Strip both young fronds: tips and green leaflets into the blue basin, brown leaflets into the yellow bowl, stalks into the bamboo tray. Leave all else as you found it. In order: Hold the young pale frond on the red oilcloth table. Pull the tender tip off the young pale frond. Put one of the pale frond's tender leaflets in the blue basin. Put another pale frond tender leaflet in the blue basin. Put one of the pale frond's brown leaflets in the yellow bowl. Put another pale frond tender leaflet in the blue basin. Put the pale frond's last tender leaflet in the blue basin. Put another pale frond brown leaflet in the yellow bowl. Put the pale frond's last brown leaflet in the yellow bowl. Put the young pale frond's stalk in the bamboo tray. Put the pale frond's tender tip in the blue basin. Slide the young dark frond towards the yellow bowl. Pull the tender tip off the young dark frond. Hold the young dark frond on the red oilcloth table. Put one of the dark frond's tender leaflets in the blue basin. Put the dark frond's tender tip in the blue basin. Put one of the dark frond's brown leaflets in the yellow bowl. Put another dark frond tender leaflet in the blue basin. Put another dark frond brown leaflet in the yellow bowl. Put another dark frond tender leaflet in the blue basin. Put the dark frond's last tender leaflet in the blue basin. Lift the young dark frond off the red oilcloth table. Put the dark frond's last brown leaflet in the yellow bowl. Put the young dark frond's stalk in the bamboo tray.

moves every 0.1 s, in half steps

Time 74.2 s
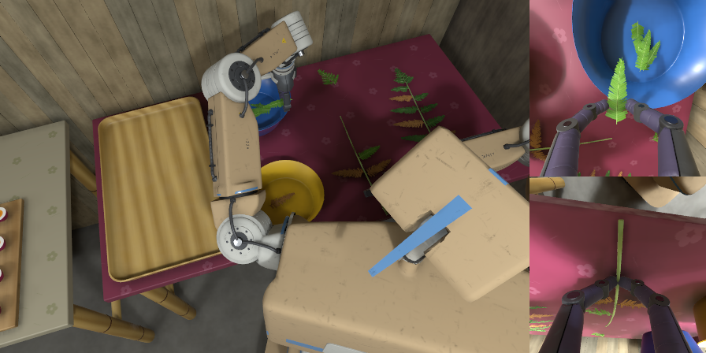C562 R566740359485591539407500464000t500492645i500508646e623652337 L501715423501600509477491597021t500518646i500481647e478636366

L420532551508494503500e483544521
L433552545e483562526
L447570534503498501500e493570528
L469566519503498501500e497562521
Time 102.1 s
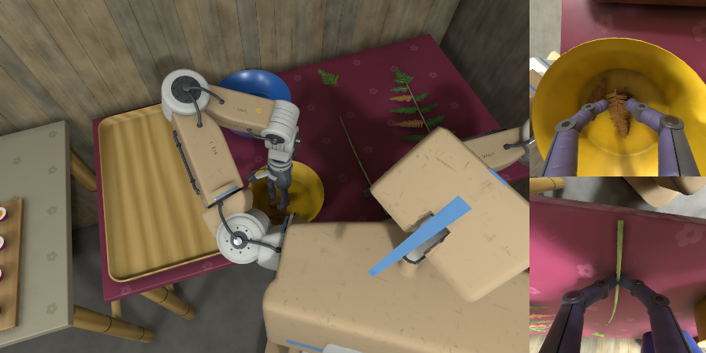C562 R566740359485591539407500464000t500492645i500507646e623652338 L496735351492597478456516588023t500519646i500480647e454643363

L504496498
L504496498
hold
hold
R501478497500508500500 L501498497t500495499i500509497
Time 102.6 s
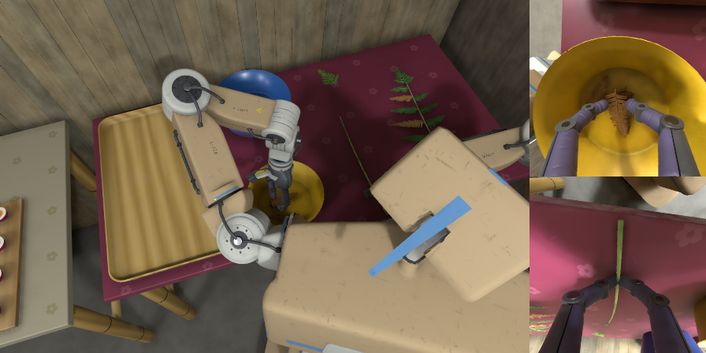C562 R566740359485591539407500464000t500492645i500507646e623652338 L497735351492597478456516588023t500519646i500480647e454643363

R501456497500516500500 L501500497t500498499i500503499
R502440499500522500500e479440479 Lt500501500i500499500
R504432503500528500500e478430473 L501496497t500503500i500497500
R510432513500532500500e485440472 L501474497t500505500i500495500
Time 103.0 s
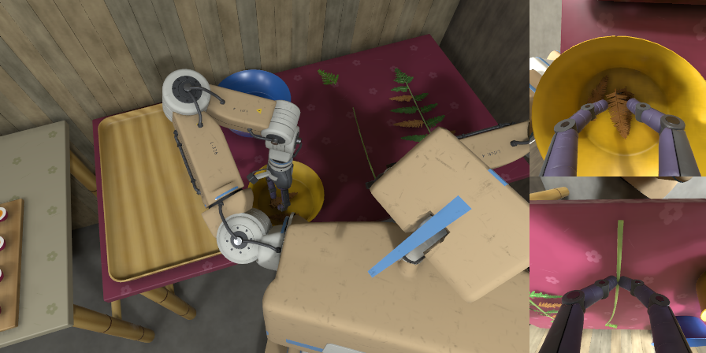C562 R566729359492591541402500480000t500492645i500507646e619641333 L497735351492597478456517588026t500521646i500478647e454643363

R521436526500534500500e491444471 L502448499t500518500i500483500e495466480
R533446542500536500500e498460477 L505420502t500517500i500483500e495450469
R542460551500536500500e500474482 L514408507i500487500e503448470
R548468559500536500500e498480486 L541420525498500501500
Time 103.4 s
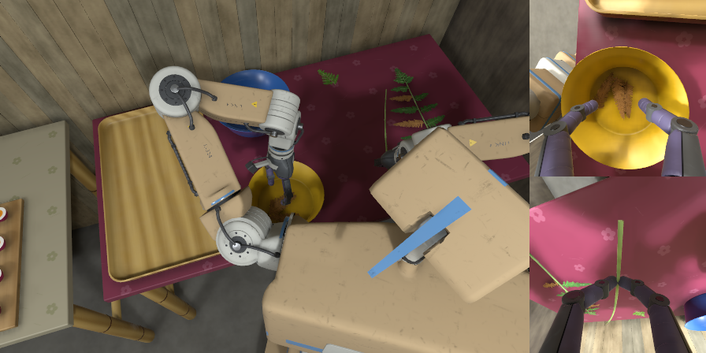C562 R573718368503591542400500507000t500492645i500507646e618631328 L498720352492597478456516588059t500538646i500463647e453633357

R550474565502534499500e497492495 L565444545e572458502
R551476567502534499500e496502502 L580464557e595464509
R551476562502532499500e491508504 L586478561e601478512
R542480551502526499500e489508505 L586486561
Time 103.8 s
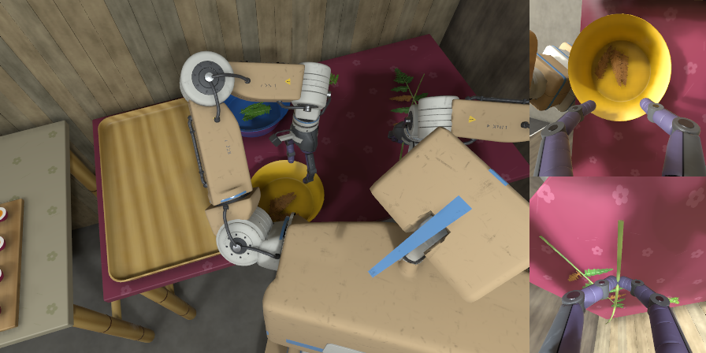C562 R584713383514591539405500532000t500492645i500507646e617631328 L514712364491597477456517588062t500539646i500461647e471626358

R529484537502520499500 L583486558
R517488518502512499500 L569488547
L551492534
L528496518
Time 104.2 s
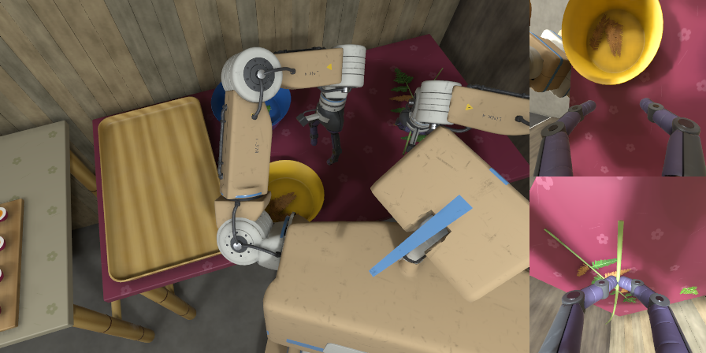C562 R588711388517591538409500541000t500492645i500507646e615631328 L529709374491597477456517588062t500539646i500461647e490626359

R499498498 L509498505
hold
hold
L501498497
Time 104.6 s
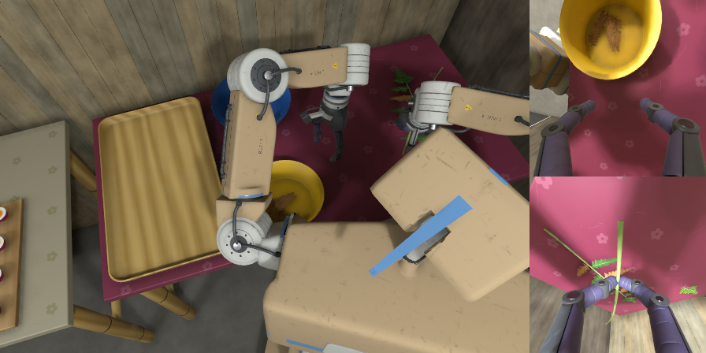C562 R588711388518591538409500541000t500492645i500507646e615631328 L530709375492597477456517588062t500539646i500461647e491626359

hold
hold
L500498496
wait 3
B500502503
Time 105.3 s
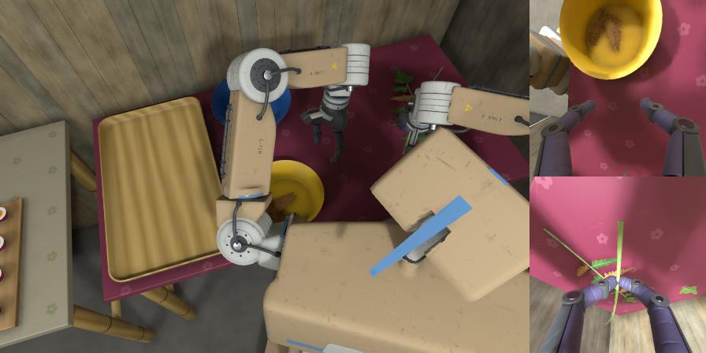C562 R588711388518591538409500541000t500492645i500507646e615631328 L530709375492597477456517588062t500539646i500461647e491626359

B498506510
B496512520
B495519531
B493525543
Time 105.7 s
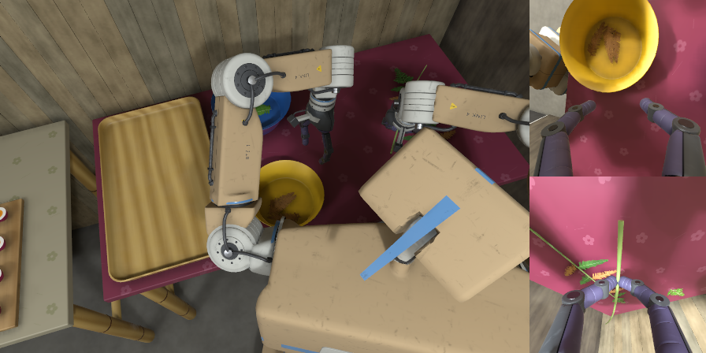C562 R577711390515591540406500535000t500492645i500507646e607631332 L519709374493597477450516585062t500539646i500461647e480626355

B490530551
B488535558
L498498496 B487540567
B486543573
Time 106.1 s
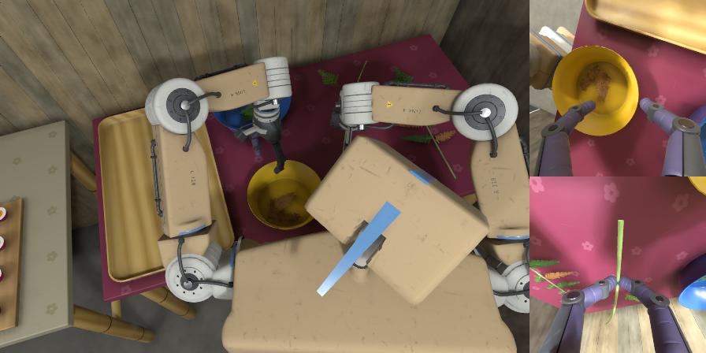C562 R540711392508591541402500518000t500492645i500507646e580631340 L486709366497597476436517575062t500539646i500461647e451626341

B485544575
B485545576
B484547579
B485545576
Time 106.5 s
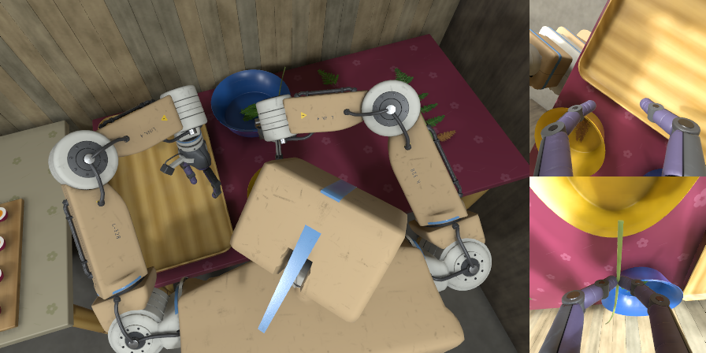C562 R492711384498591542400501495000t500492645i500507646e544631343 L446710347503597476421517558062t500539646i500461647e418626314

B485545576
B486542571
B487538565
B489534557
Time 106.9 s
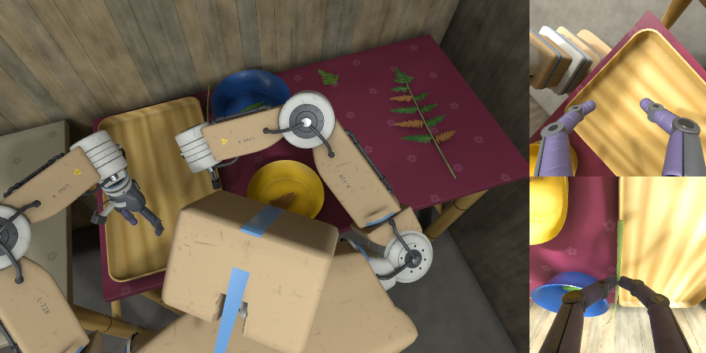C562 R451711368490591541404501474000t500492645i500507646e510631338 L414710321508597477410517540062t500539646i500461647e394626283

B491529548
B493523539
B495516528
B497510517
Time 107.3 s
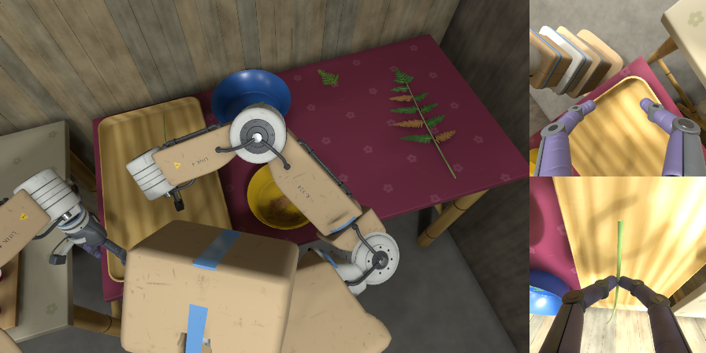C562 R429711355485591539407501462000t500492645i500507646e492631333 L398710303511597478406517529062t500539646i500461647e383626264

hold
hold
R504500500 B500500500
R502514499
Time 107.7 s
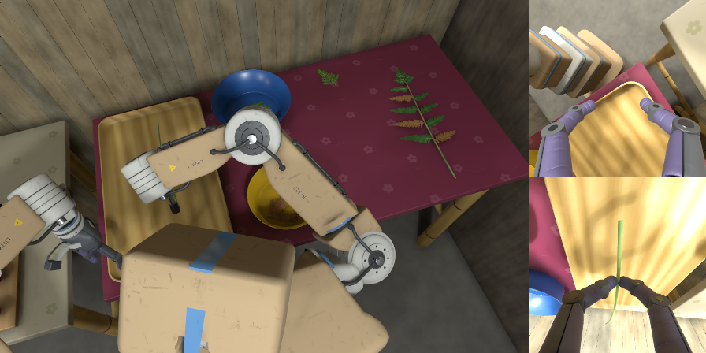C562 R428711354484591539408500461000t500492645i500507646e490631332 L397710302511597478405517527062t500539646i500461647e382626262

R502532499
R506552504
R510566507500502500500
R508566507
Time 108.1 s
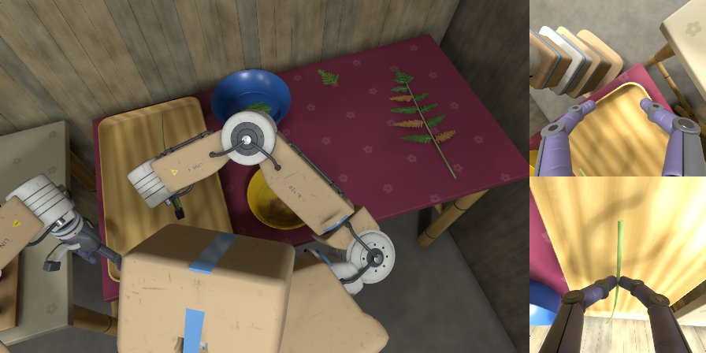C562 R428722354484591539408501462000t500492645i500507646e488638335 L397710302511597478405517527062t500539646i500461647e382626262

R506560504
R505550502
R504542500
R504536498
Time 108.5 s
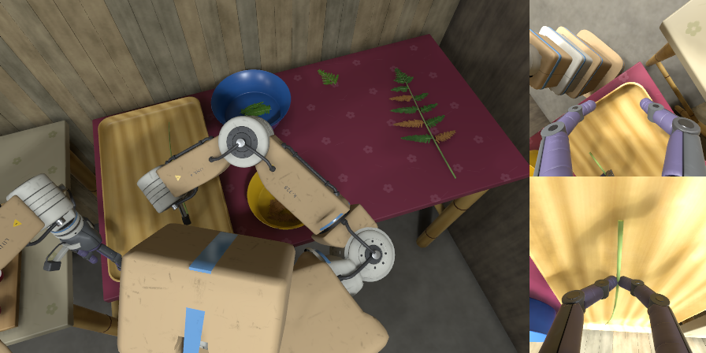C562 R429734355485591539408501462000t500492645i500507646e486645338 L397710302511597478405517528062t500539646i500461647e382626262

R502526499e490516498
R502514499
hold
hold
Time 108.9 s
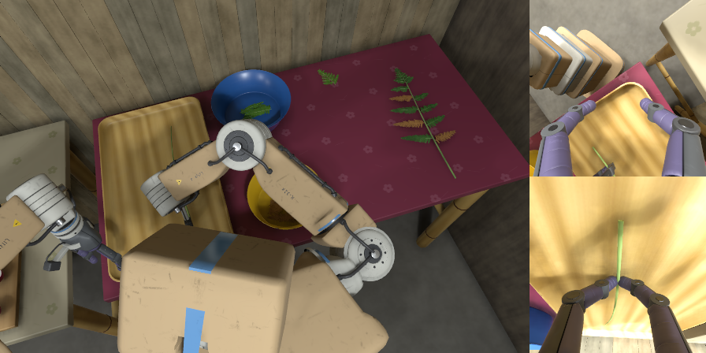C562 R429738355484591539408501462000t500492645i500507646e485647338 L397709302511597478405517528062t500539646i500461647e382626262

hold
R502496499t500506497i500491496
R502494499t500499500i500499500
Rt500498500i500502500
R502492499t500496500i500504500
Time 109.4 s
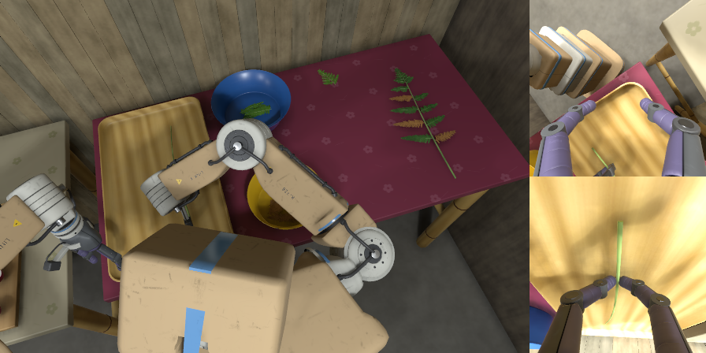C562 R429738355484591539408501462003t500490646i500509647e485647338 L397710302511597478405517528062t500539646i500461647e382626262

R504476498500492500500t500492500i500509500
R504456498500482500500t500491500i500509500
R504438498500474500500t500494500
R504426498500468500500t500498500i500503500
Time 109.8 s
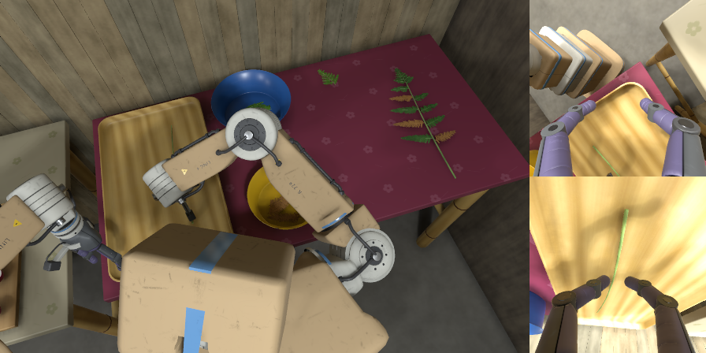C562 R429727355478591536415501448020t500481646i500518647e490641340 L397710302511597478405517528062t500539646i500461647e382626262

R508424498500466500500
R513430494498464501500
R522444485498464501500e555462514
R535460479500466500500
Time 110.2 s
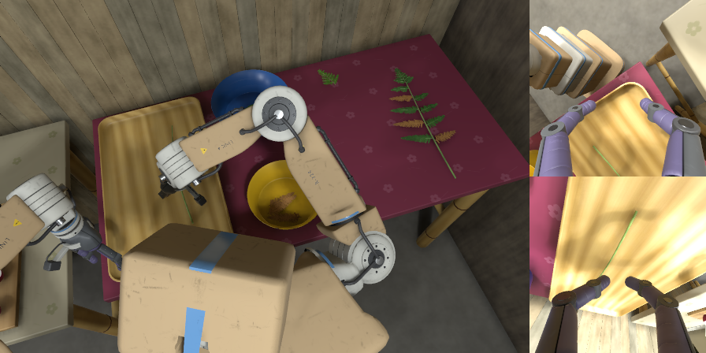C562 R432714353469590529432500427020t500481646i500518647e502631342 L397709302511597478405517527062t500539646i500461647e382626262

R550474470500466500500
R557488462500466500500
R554494464500470500500
R540498472497478499500
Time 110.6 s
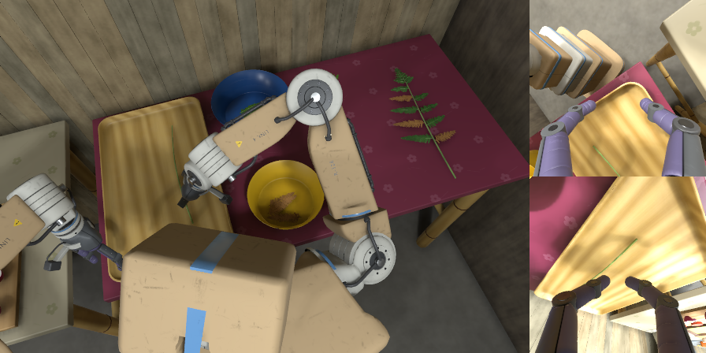C562 R443712346462590522451500413020t500481646i500518647e515627347 L397709302511597478405517527062t500539646i500461647e382626262

R522498485
R508498494499498498500
R501498497
hold
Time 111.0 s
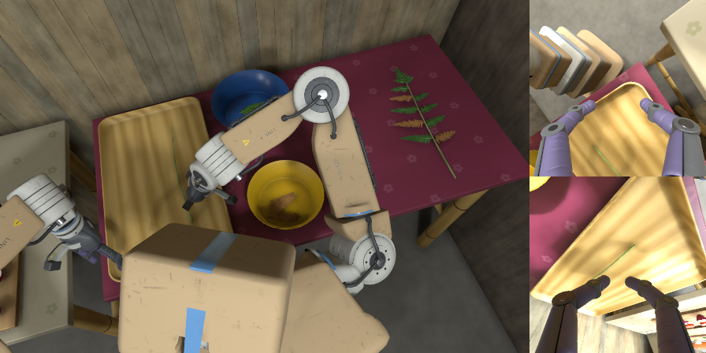C562 R445712345463591520453500412020t500481646i500518647e518627348 L397710302511597478405517527062t500539646i500461647e382626262

hold
hold
B501498498
B503492491
B506484480
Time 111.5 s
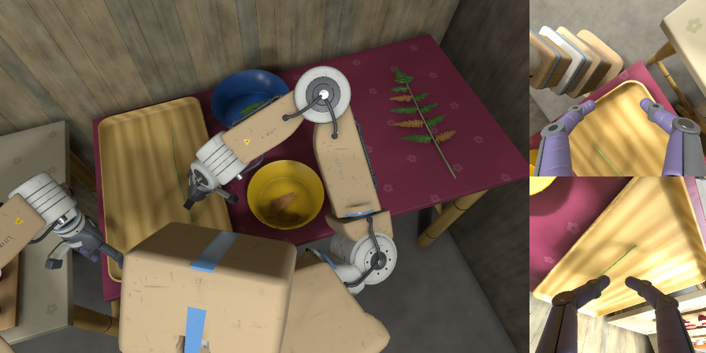C562 R446712346463591521452500412020t500481646i500518647e520627348 L398710304511597478406517529062t500539646i500461647e383626264

B509476470
B511468461
B513460452
B516454444
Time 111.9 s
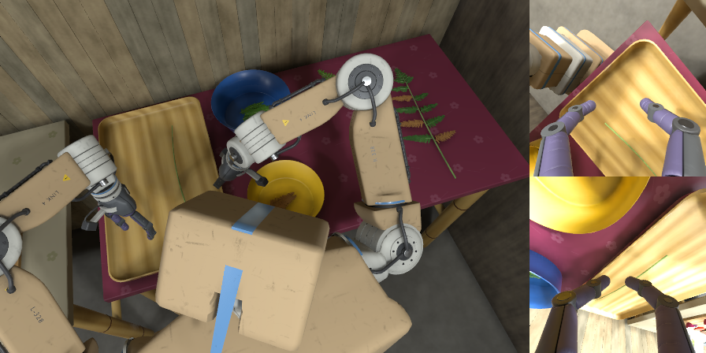C562 R468712361466591524442500419020t500481646i500518647e541627355 L415710324508597477410517539062t500539646i500461647e396626287

B518447436
B519442430
B519439427
B520436423
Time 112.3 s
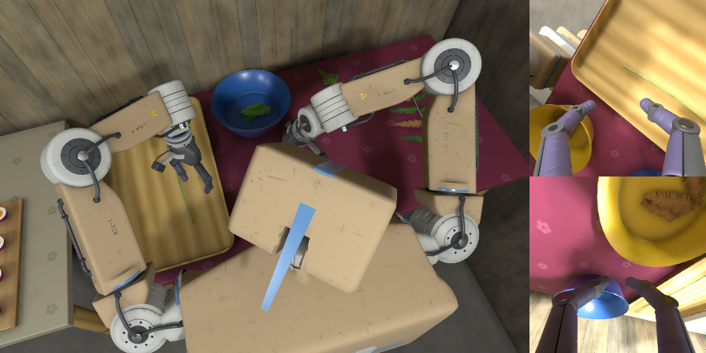C562 R509712381471591531426500432020t500481646i500518647e580627359 L450710356503597476420517557062t500539646i500461647e423626323

B521435421
B521433420
B520434421
B520437425
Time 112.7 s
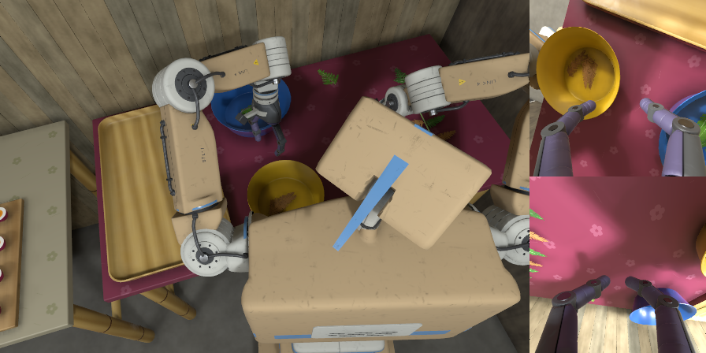C562 R561712393480591537412500452020t500481646i500518647e624627355 L498710383497597476436517575062t500539646i500461647e464626357

B519441429
B517446435
B516450440
R499498498 B514457448
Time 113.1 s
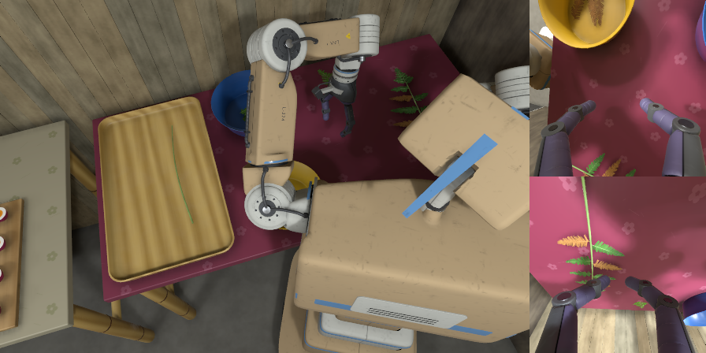C562 R607712392487591540404500471020t500481646i500518647e661627343 L543709396492597477452517586062t500539646i500461647e504626378

B512465457
B510472466
B507480476
B504488486
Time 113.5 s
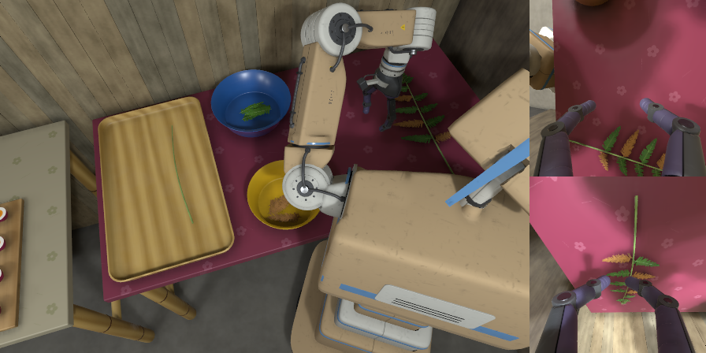C562 R630712389492591542402500481020t500481646i500518647e678627334 L567709399490597478462517591062t500539646i500461647e526626385

hold
hold
hold
hold
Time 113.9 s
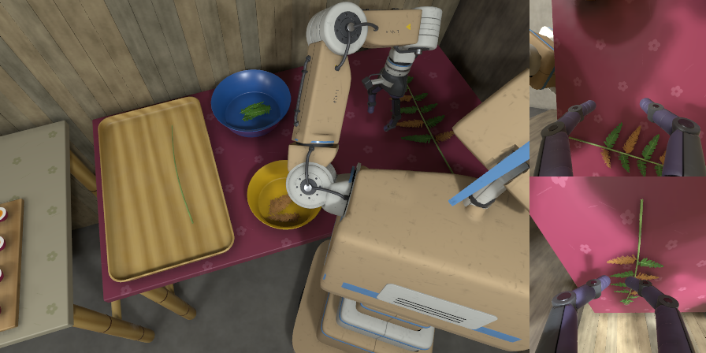C562 R632712388493591542402500482020t500481646i500518647e680627333 L569709399490597478463517591062t500539646i500461647e528626386

hold
hold
hold
L492500515502514499500
